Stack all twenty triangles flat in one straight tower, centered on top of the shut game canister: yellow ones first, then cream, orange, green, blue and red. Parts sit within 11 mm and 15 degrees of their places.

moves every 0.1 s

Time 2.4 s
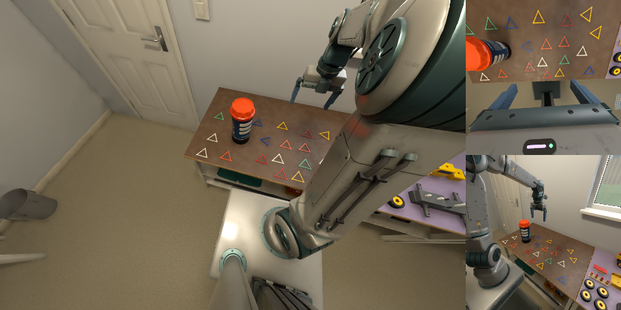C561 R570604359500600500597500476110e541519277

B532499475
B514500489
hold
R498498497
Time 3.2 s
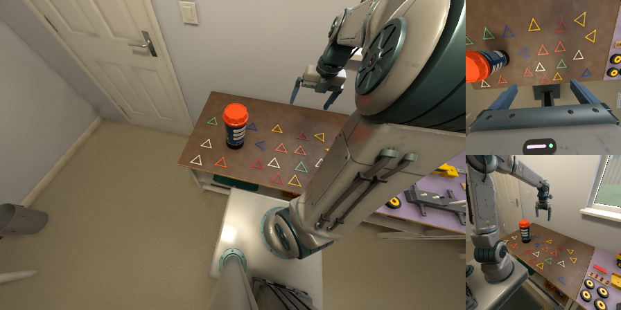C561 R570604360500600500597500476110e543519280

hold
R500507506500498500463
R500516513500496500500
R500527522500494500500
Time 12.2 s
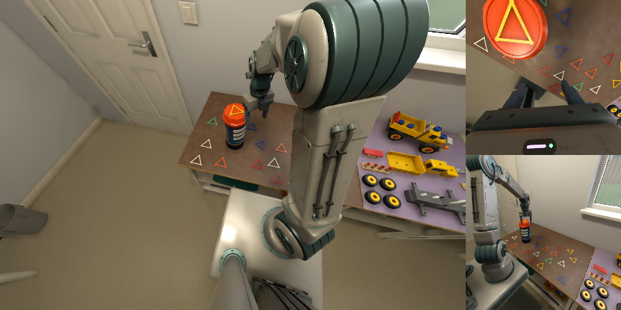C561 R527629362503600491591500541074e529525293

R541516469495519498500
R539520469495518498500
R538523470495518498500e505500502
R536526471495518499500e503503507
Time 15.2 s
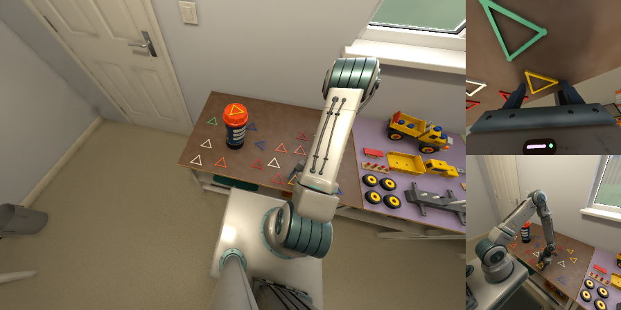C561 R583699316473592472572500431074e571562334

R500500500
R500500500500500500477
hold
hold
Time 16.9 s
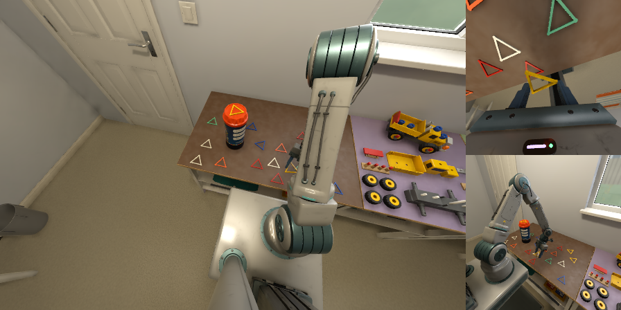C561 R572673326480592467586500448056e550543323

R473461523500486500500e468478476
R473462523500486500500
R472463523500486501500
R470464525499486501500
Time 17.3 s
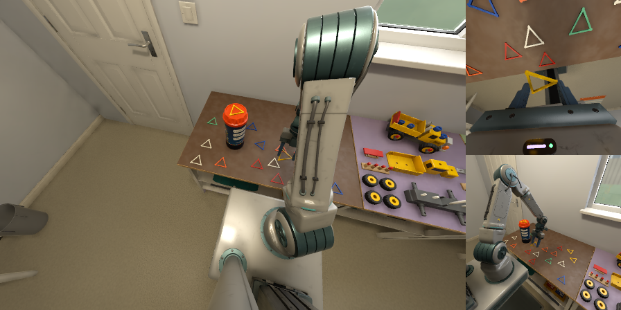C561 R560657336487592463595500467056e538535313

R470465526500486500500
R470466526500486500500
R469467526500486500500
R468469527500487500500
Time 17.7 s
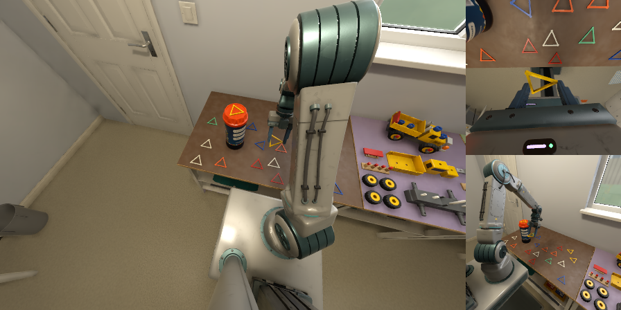C561 R547643347496592461599500487056e532531306

R467471529500487500500
R466472529499486500500
R465475530500486500500
R464478531500486501500e483509508
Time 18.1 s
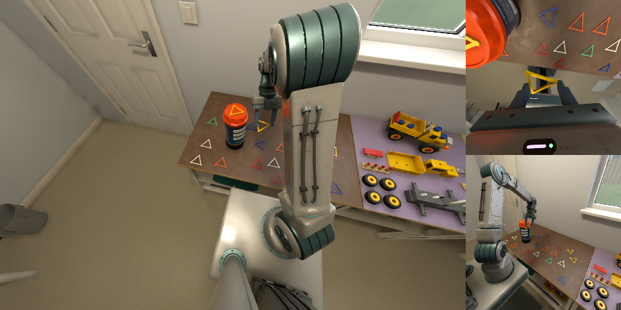C561 R532631359504592461600499508056e527532306

R463481531500486501500
R462484532500486500500
R461491533500487500500
R462497533500487500500
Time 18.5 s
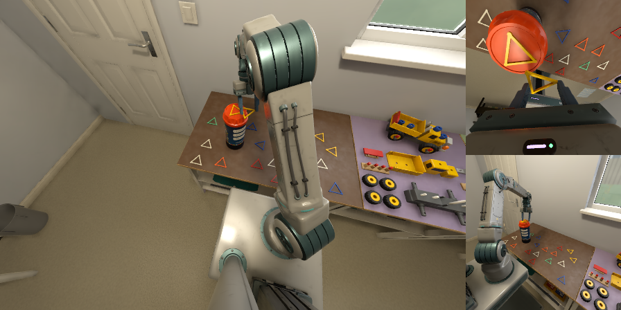C561 R516625373511592462596500528056e519538313

R468503528500489500500
R476506521500491501500
R486506513500494501500
R492504507
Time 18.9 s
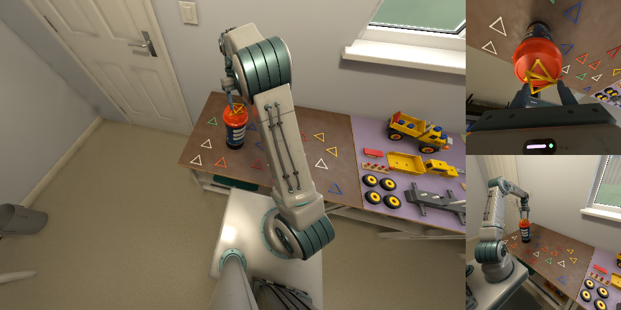C561 R506628381515592463592500539056e514547320

R497502502
R499501501
hold
hold
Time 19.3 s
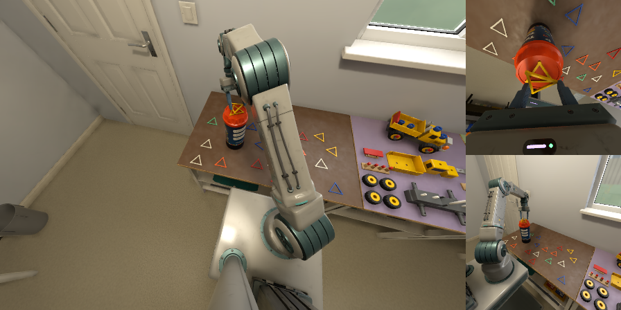C561 R506628382515592464592500539056e514548321

hold
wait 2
R501506499
R501512498
R501512499
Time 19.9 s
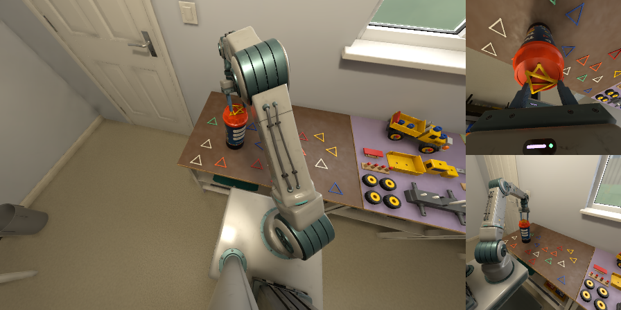C561 R506631381515592464592500539056e513548321

R500507500501500500517
R500503500
hold
hold
hold
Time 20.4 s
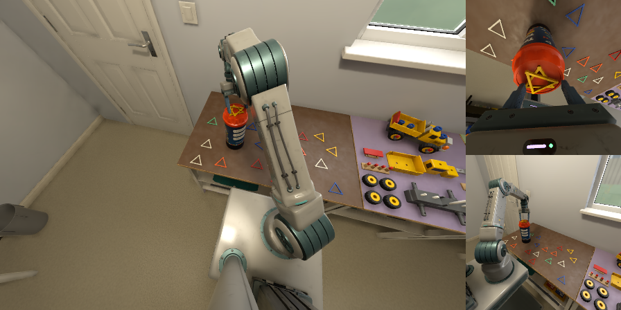C561 R506633381515592464592500539073e513548321

hold
R500492500
R503485500
R517483501501501500500
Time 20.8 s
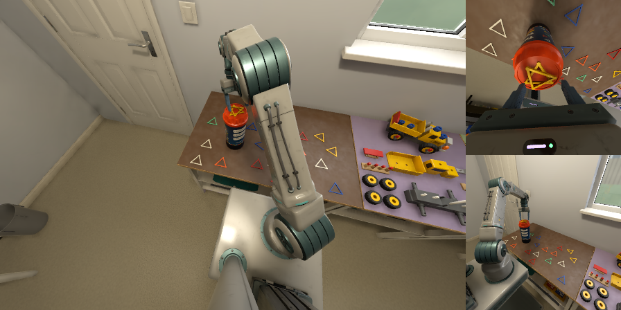C561 R507628382515592465592500539073e514547320

R533487502502504501500
R546494504503506501500e518489496
R553500504503507501500e519491498
R555506504504507501500e521494500
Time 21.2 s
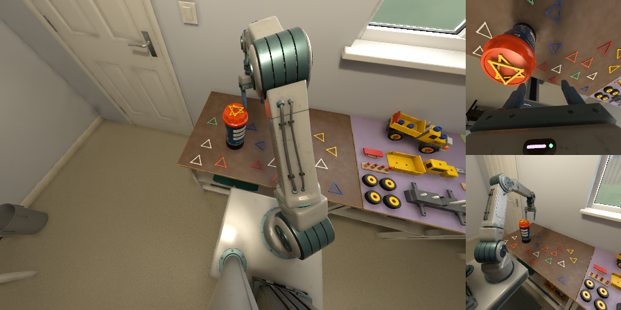C561 R527627383511594467595500530073e521543319

R555511505504507502500e522496502
R554515504504507501500
R553518505504507501500
R552521505505507501500
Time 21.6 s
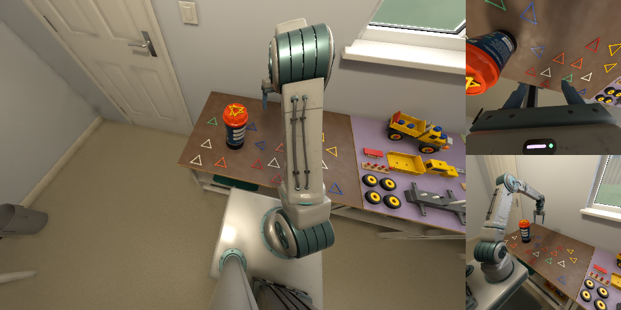C561 R550633385505596472598500520073e530542321

R552522504505507500500
R550524504505507500500
R549526504504506500500
R549527505504506500500
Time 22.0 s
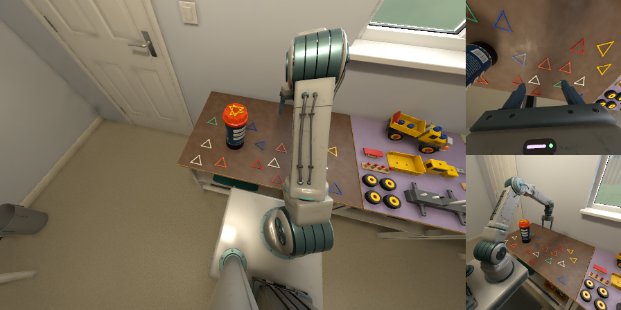C561 R571644387503597478599500511073e540546326

R549528505505507500500
R548529504505507500500e523517514
R548530504505507500500e524519514
R547531504505507500500e527521514
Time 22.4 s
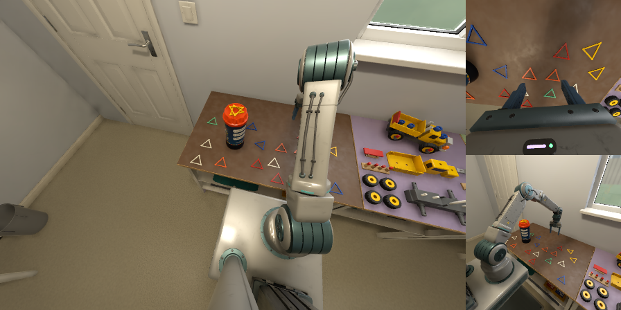C561 R591656389500599485600500500073e551553332

R546532504505507500500
R545533504505507500500
R545534504505507499500
R544535504504507499500
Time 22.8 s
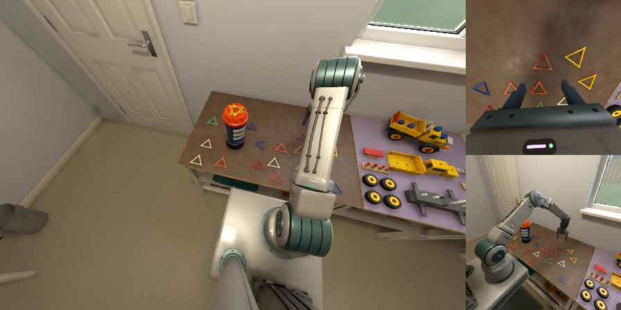C561 R611671390499600491599500490073e563563337

R543536504504507499500
R543537504505507499500
R541537504505507499500
R533532503504506499500
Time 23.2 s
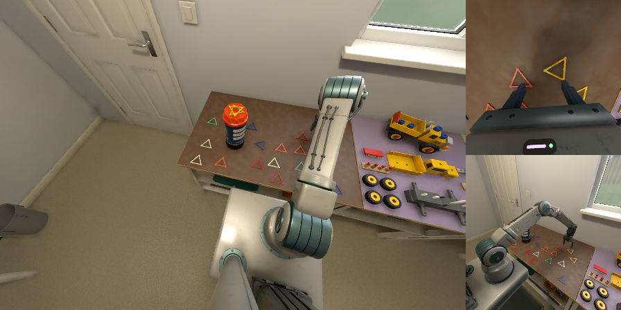C561 R628686392499600497598500479073e577577340

R524525503503504499500
R515515502
R509508500502501500500
R503504500501501500500
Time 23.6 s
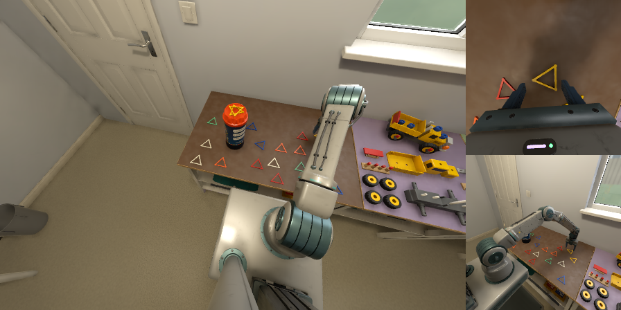C561 R634692393500600500597500476073e583585340

R501501500
hold
hold
hold
R502511501
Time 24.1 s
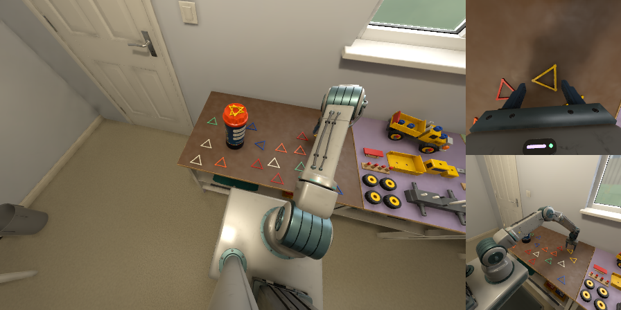C561 R634693393500600500597500476073e583585340

R503521501
R502521501
R501511501
R499504500
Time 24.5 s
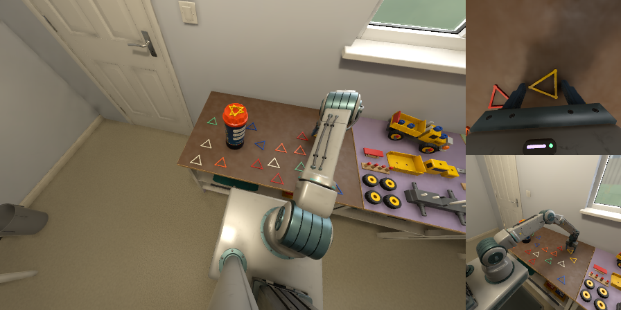C561 R635700393500600500597500476073e585591341

R500501500
hold
R500500500500500500477
hold
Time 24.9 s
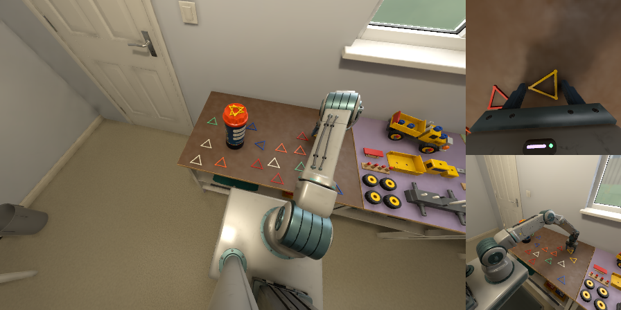C561 R635700393500600500597500476072e585591341

hold
hold
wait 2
R500490500500500500490
R498480500
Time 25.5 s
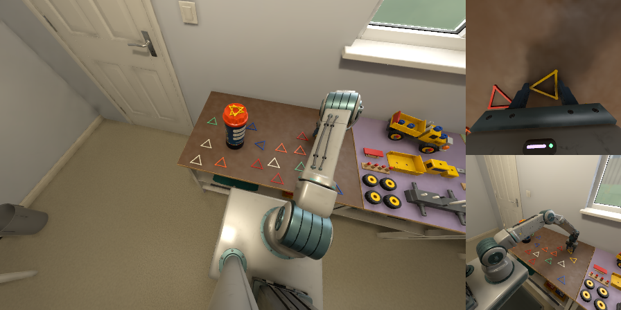C561 R635699393500600500597500476057e585590341

R489472499500499500500e486475499
R478470498
R469465498500498500500
R464462497500498500500
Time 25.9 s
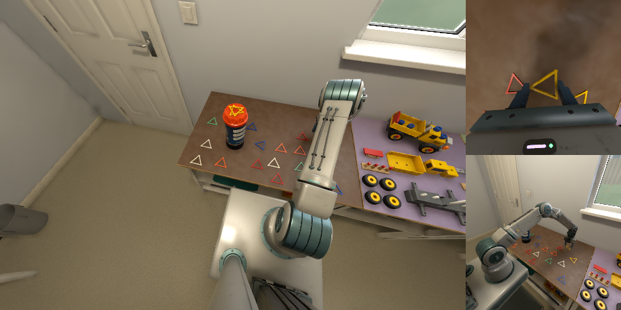C561 R627686393500600500597500478057e577577340

R462461496500497500500
R461461496499497500500
R461462497499498500500
R460463497500498500500
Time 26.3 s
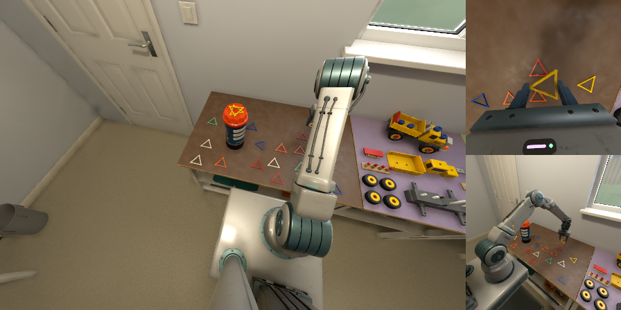C561 R611670391501600500598499481057e565561335

R459465496500497500500
R458466496
R457467497499498501500e470476483
R455468496499497501500
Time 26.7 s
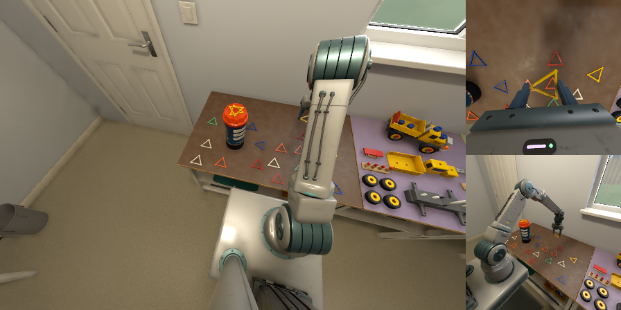C561 R593655390500600500599500485057e552548328

R454470496
R454471496500498500500
R453473496500497500500
R452475496500497500500
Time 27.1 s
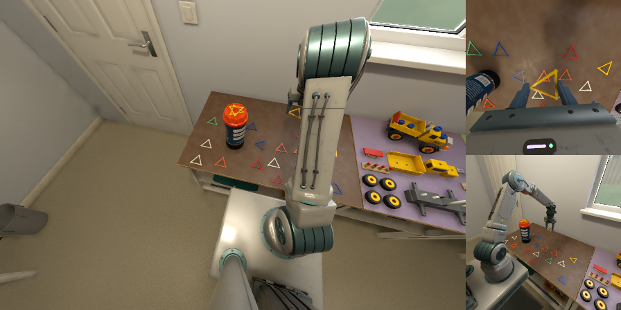C561 R573642388500600500599500488057e541539319

R451478496499498500500
R450479496499498500500
R449481496500497500500
R448483496500497501500
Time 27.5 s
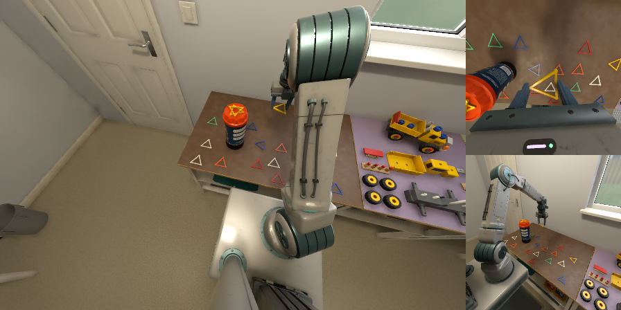C561 R552633386501600500600499492057e533534310

R448486496500498501500e480494486
R447489496500498500500
R446491495500497500500
R446493495500497500500
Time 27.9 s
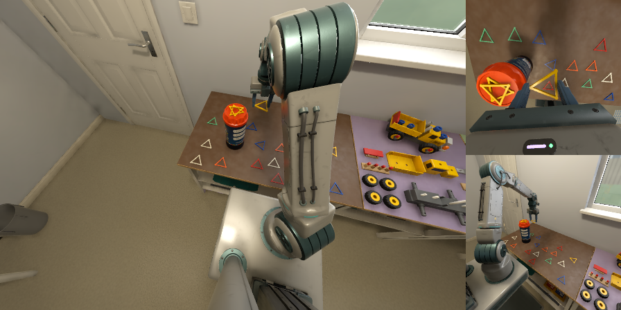C561 R529628384501600500600499496057e525532305

R447496496500498500500
R447498496500498500500
R455500496500498501500
R467501497500498501500
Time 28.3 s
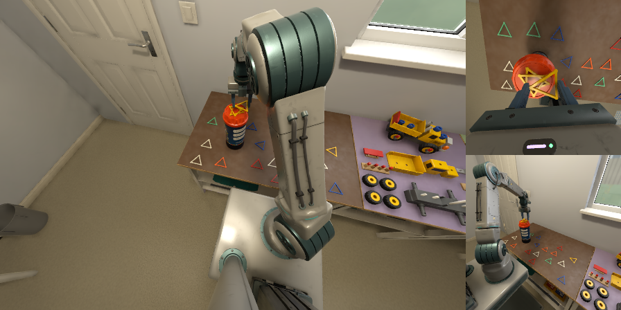C561 R508627383501600500600499499057e518532303

R479501499
R489500500
R495500500
hold
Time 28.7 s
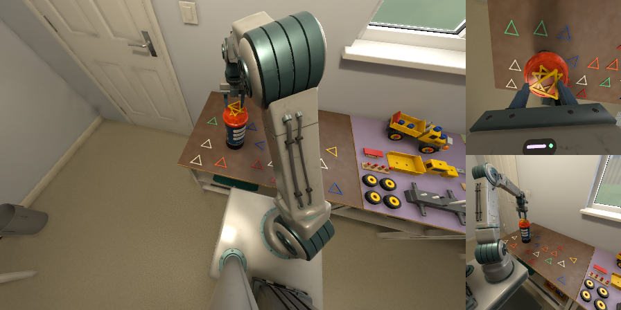C561 R501628382500600500600500500057e516533303

hold
R500500500
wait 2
R501506500
R501512500
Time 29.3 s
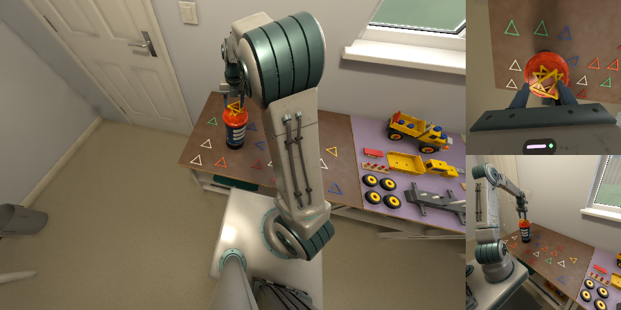C561 R501628382500600500600500500057e516533303

R500512501
R500507500500500500517
R500503500
hold
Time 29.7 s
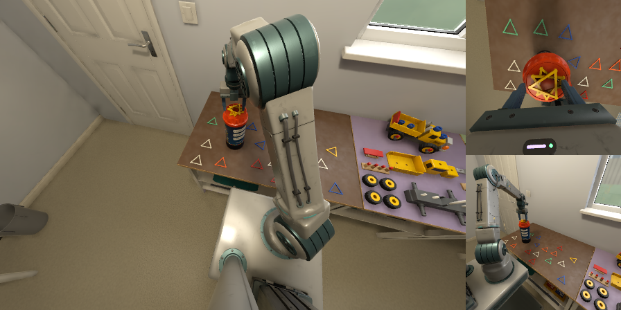C561 R501632382500600500600500500074e515534305

R500500500
hold
hold
hold
R500492500
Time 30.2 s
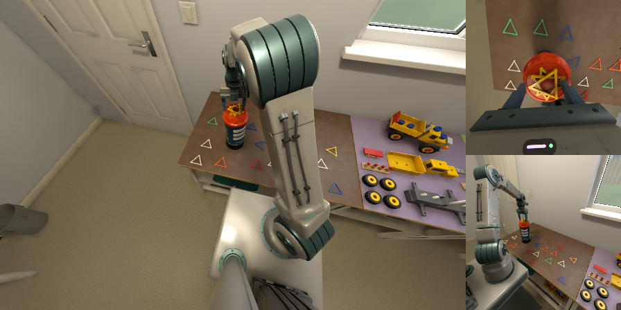C561 R501632382500600500600500500074e515534304

R503485500
R517483498
R534487496500501500500
R548493495500502500500e516491493
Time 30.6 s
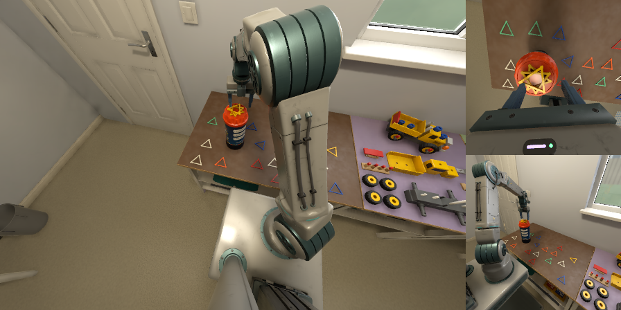C561 R511626381500600500600500499074e519531302

R555499494500502500500
R556505494499502500500
R557509494499502500500
R557513495500503499500
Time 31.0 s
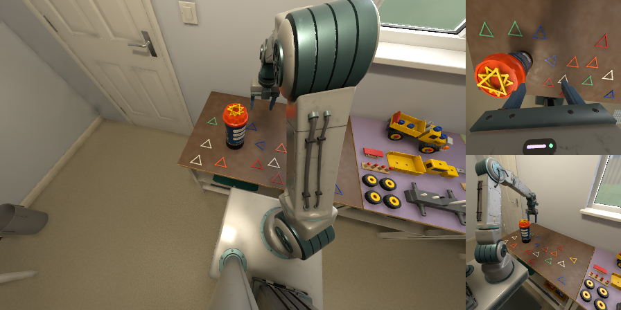C561 R535628379500600500600500496074e527529301

R555516494
R554518494500502500500
R554520494500502500500
R554522494500502500500
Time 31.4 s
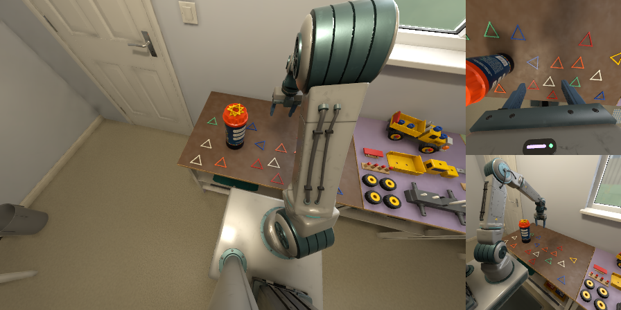C561 R555635377500600500600500493074e535530305

R552522495500502500500e516509517
R552524495500503500500
R551525495
R551526494500502499500
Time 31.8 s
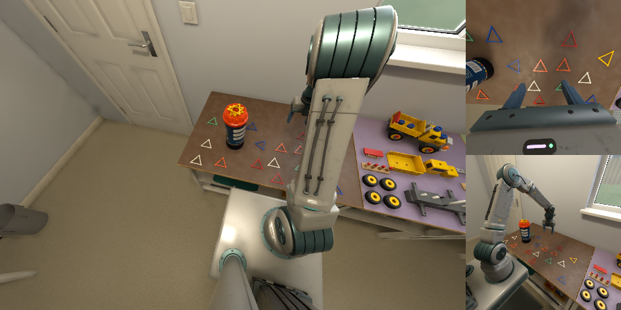C561 R577645375500600500599500490074e543534313

R551526494500502499500
R550527495500503500500
R550528495
R549530495501502500500
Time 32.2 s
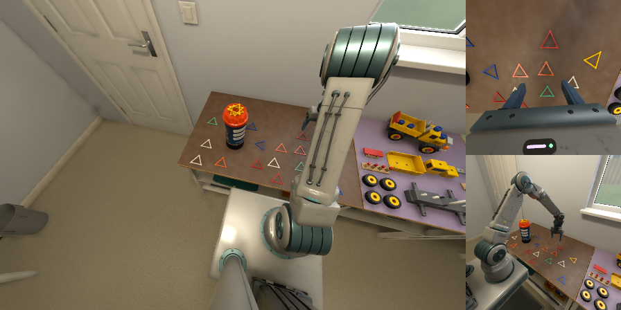C561 R601659372500600499599500486074e555542321

R548530495501502499500
R548531495500502499500e531526517
R547532495500502500500e532529516
R547533495500503500500
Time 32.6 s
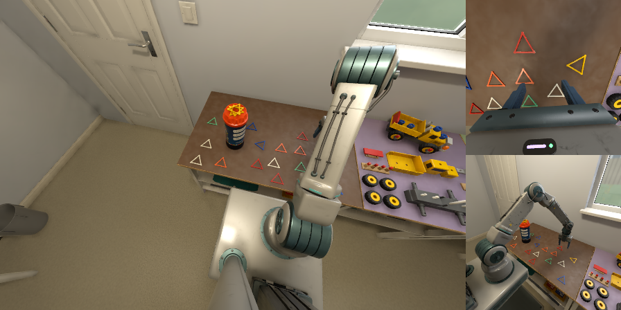C561 R622672370500600499599500483074e570553328

R546534495
R545535496501502500500
R543535496501502500500
R536530496500502499500
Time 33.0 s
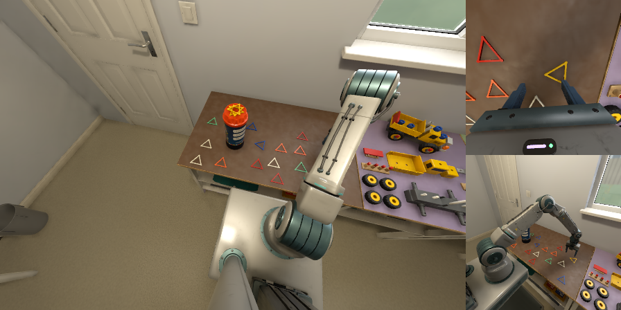C561 R640687368499600500598500480074e585567331

R527523497500502499500
R516514498
R509508499
R504503500
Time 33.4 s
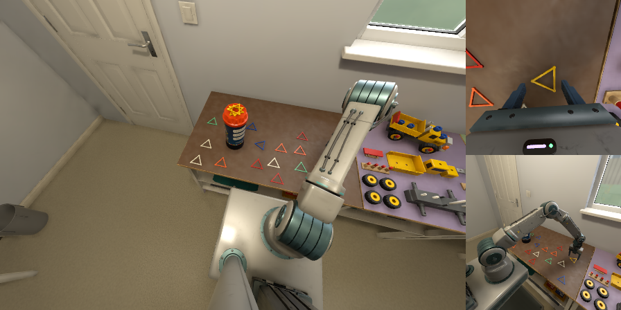C561 R647693367500600500598500479074e591575332

hold
R500500500
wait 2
R500500500
R500502500
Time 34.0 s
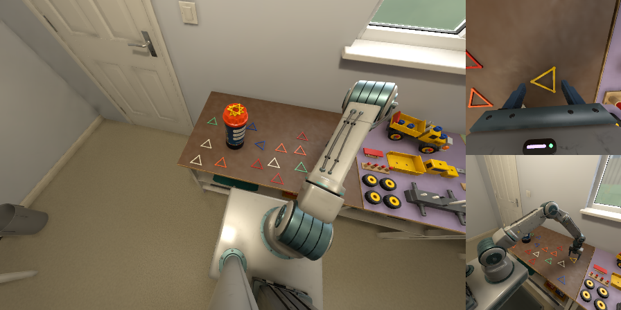C561 R647693367500600500598500479074e592575332

R500511499500501500500
R499520499500503500500
R499519499
R499512500
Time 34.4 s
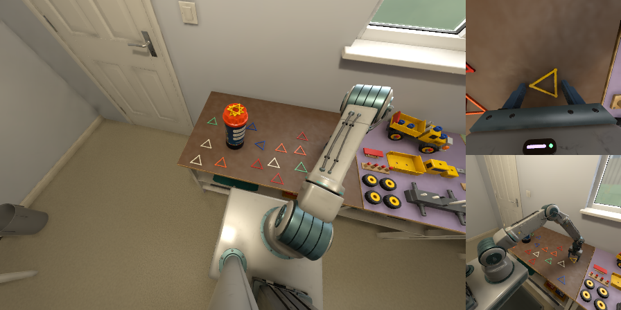C561 R646699367500600500597500476074e593579333

R500505500
hold
hold
R500500500500500500477
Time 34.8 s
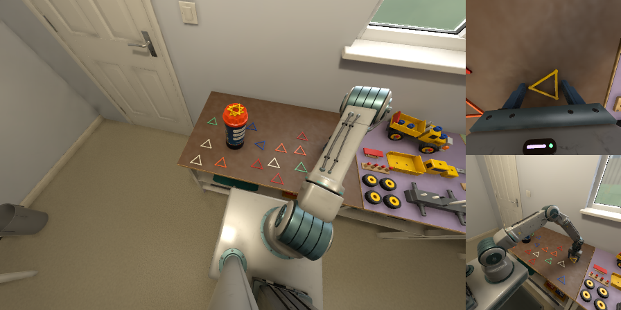C561 R646700367500600500597500476074e593580333

hold
hold
hold
hold
hold
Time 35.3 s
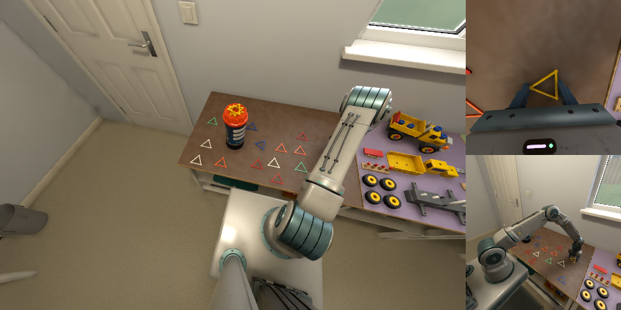C561 R646700367500600500597500476057e593580333

R500490500500500500490
R498480500
R487472501500498500500e484477499
R475470502500495500500
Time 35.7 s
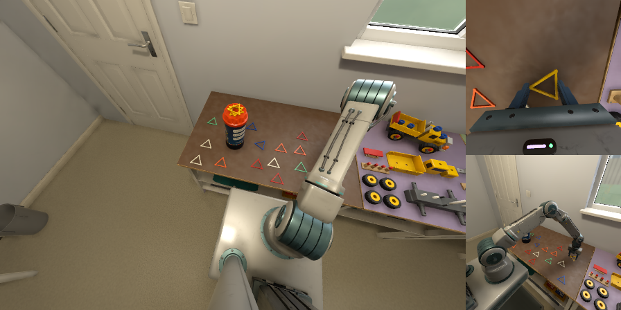C561 R643692368500600500598500478057e590575332

R464466504500492500500
R459463504500491500500
R456463504499491500500
R455464504499491500500
